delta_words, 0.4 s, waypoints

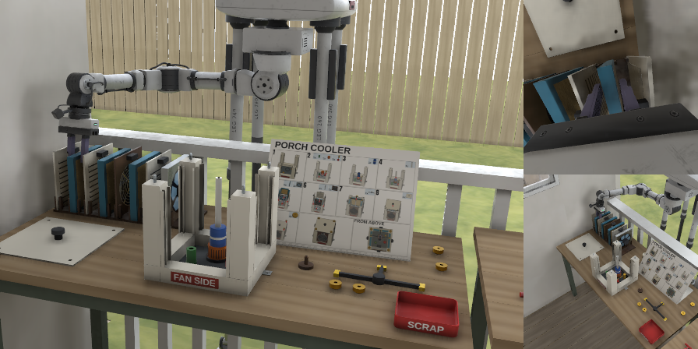R -545 486 1738, -5 98 -17, -96 0 27, 32. Base. Camera 658, 1 29 96, 100 -3 0

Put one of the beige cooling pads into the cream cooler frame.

R down 3 close 15 B500500500
